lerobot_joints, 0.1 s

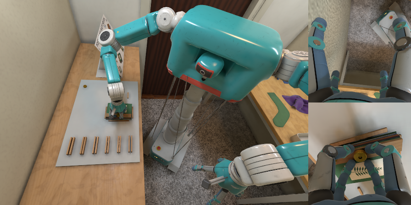R joints 30 59 -54 105 59 -78 166, 374 -333 52, 0 0 -100, -47 -88 0, 30, tips 0 -22 124, 22 0 123, 0 22 124, -21 0 123. L joints 97 46 -94 83 -73 76 -37, 518 179 298, 0 0 -100, 0 -100 0, 126, tips 0 73 123, 73 0 123, 0 -73 123, -73 0 123. Torso joints 606. Base. Camera 714 -18 793, -57 -20 -79, -48 87 13
{"right_j1.pos": 29.8, "right_j2.pos": 58.6, "right_j3.pos": -53.7, "right_j4.pos": 105.4, "right_j5.pos": 58.9, "right_j6.pos": -77.6, "right_j7.pos": 166.0, "right_grip.pos": 24, "right_thumb_x.pos": 0.0, "right_thumb_y.pos": -21.6, "right_thumb_z.pos": 123.8, "right_index_x.pos": 21.7, "right_index_y.pos": 0.0, "right_index_z.pos": 123.1, "right_middle_x.pos": 0.0, "right_middle_y.pos": 21.7, "right_middle_z.pos": 123.6, "right_ring_x.pos": -20.6, "right_ring_y.pos": 0.0, "right_ring_z.pos": 123.1, "left_j1.pos": 97.1, "left_j2.pos": 46.3, "left_j3.pos": -94.4, "left_j4.pos": 83.5, "left_j5.pos": -73.4, "left_j6.pos": 76.0, "left_j7.pos": -37.1, "left_grip.pos": 100, "left_thumb_x.pos": 0.0, "left_thumb_y.pos": 72.7, "left_thumb_z.pos": 123.1, "left_index_x.pos": 72.8, "left_index_y.pos": 0.0, "left_index_z.pos": 123.1, "left_middle_x.pos": 0.0, "left_middle_y.pos": -72.8, "left_middle_z.pos": 123.1, "left_ring_x.pos": -72.8, "left_ring_y.pos": 0.0, "left_ring_z.pos": 123.1, "t1.pos": 605.6, "forward.pos": 0.0, "left.pos": 0.0, "turn_left.pos": 0.0}

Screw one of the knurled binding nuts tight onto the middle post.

{"right_j1.pos": 30.5, "right_j2.pos": 59.0, "right_j3.pos": -54.7, "right_j4.pos": 105.4, "right_j5.pos": 59.5, "right_j6.pos": -77.0, "right_j7.pos": 159.8, "right_grip.pos": 24, "right_thumb_x.pos": 0.0, "right_thumb_y.pos": -21.6, "right_thumb_z.pos": 122.8, "right_index_x.pos": 23.5, "right_index_y.pos": 0.0, "right_index_z.pos": 123.2, "right_middle_x.pos": 0.0, "right_middle_y.pos": 22.8, "right_middle_z.pos": 123.5, "right_ring_x.pos": -20.8, "right_ring_y.pos": 0.0, "right_ring_z.pos": 123.3, "left_j1.pos": 97.1, "left_j2.pos": 46.3, "left_j3.pos": -94.3, "left_j4.pos": 83.4, "left_j5.pos": -73.4, "left_j6.pos": 76.0, "left_j7.pos": -37.1, "left_grip.pos": 100, "left_thumb_x.pos": 0.0, "left_thumb_y.pos": 72.7, "left_thumb_z.pos": 123.1, "left_index_x.pos": 72.8, "left_index_y.pos": 0.0, "left_index_z.pos": 123.1, "left_middle_x.pos": 0.0, "left_middle_y.pos": -72.8, "left_middle_z.pos": 123.1, "left_ring_x.pos": -72.8, "left_ring_y.pos": 0.0, "left_ring_z.pos": 123.1, "t1.pos": 605.6, "forward.pos": 0.1, "left.pos": 0.0, "turn_left.pos": 0.0}
